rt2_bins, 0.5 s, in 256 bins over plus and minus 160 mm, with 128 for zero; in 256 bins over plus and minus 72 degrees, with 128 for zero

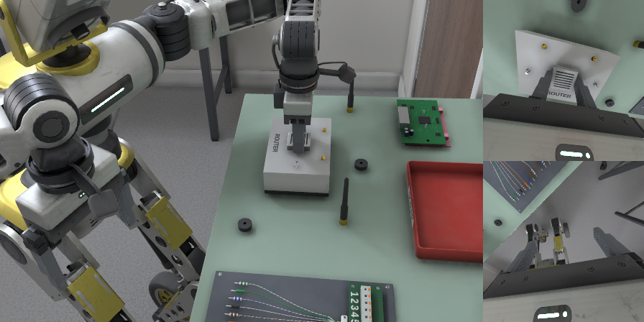R 301 -221 213, 0 0 -100, 0 -100 0, 110. L 333 241 73, 0 0 -100, 44 -90 0, 43. Base. Camera 733 -459 725, -46 60 -66, 82 56 -7

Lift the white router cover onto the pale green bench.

0 128 128 128 128 128 128 0 128 128 147 128 128 128 177 128 128 128
